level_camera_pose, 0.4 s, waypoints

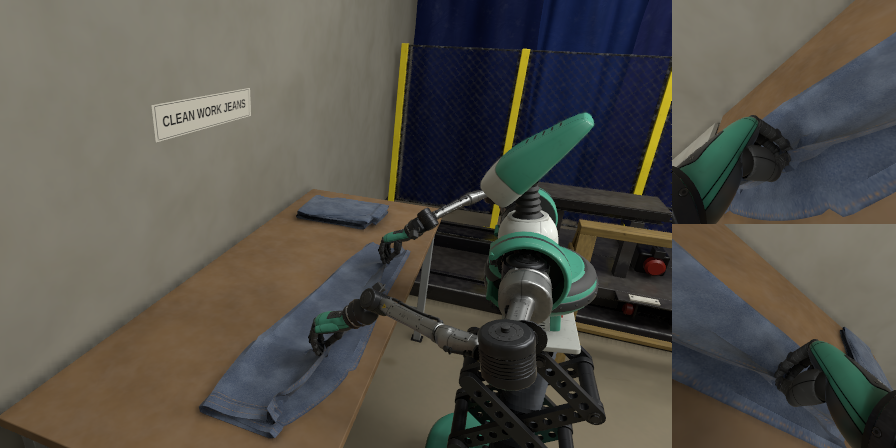R 220 766 1491, -10 99 4, -91 -10 39, 0, tips 18 48 121, 23 57 125, 4 53 123, -13 52 122, -27 54 109. L 1 749 961, -12 99 6, 92 14 -36, 0, tips 16 -50 121, 23 -57 126, 3 -53 124, -13 -50 122, -27 -52 110. Base. Camera 1620, 1 39 92, 100 -4 0
R555691623490599504409490539000t500500500i500500500m500500500r500500500l500500500 L500687490488599506592514464000t500500500i500500500m500500500r500500500l500500500 B500500500

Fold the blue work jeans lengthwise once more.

R559695622487599505408486538000t502529481i496478490m500494497r500501500 L506692488484598507592518464000t505472482i496523489m502509495l500499500
